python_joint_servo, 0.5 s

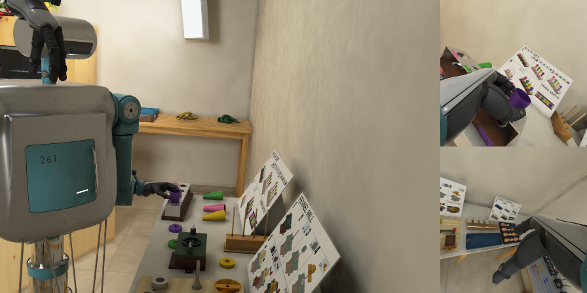R joints 121 32 -60 90 82 -115 54, 438 -177 611, 0 0 -100, 100 0 0, 96, tips 15 -12 123, 21 106 124, 4 106 125. L joints 3 -1 145 84 83 -102 -16, -21 527 93, 98 9 -16, 8 -100 -4, 36, tips 14 -21 124, 21 -73 125, 4 -71 125. Torso joints 430. Base. Camera 1221 -502 662, -68 70 -21, 70 71 7
right.servo_j([2.120, 0.565, -1.049, 1.572, 1.438, -2.012, 0.945])
right.gripper.move(0.096)
right.move_thumb(0.015, -0.012, 0.123)
right.move_index(0.021, 0.106, 0.124)
right.move_middle(0.004, 0.106, 0.125)
left.servo_j([0.059, -0.021, 2.530, 1.468, 1.450, -1.777, -0.277])
left.gripper.move(0.036)
left.move_thumb(0.014, -0.021, 0.124)
left.move_index(0.021, -0.073, 0.125)
left.move_middle(0.004, -0.071, 0.125)
torso.move(0.430)
base.move(0.000, 0.000, 0.000)

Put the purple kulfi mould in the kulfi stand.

left.servo_j([0.061, -0.022, 2.530, 1.471, 1.449, -1.776, -0.277])
left.gripper.move(0.043)
left.move_thumb(0.015, -0.017, 0.124)
left.move_index(0.021, -0.077, 0.125)
left.move_middle(0.004, -0.074, 0.125)
